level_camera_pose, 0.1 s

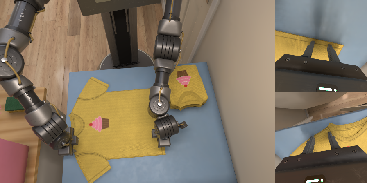R -302 909 129, 0 100 0, -8 0 100, 44. L 93 909 162, 0 100 0, 8 0 -100, 44. Camera 1687, -1 92 40, 100 1 0
R424727282500600500492500600044 L523727290500600500508500400044

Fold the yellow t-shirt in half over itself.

R424728282 L523728290
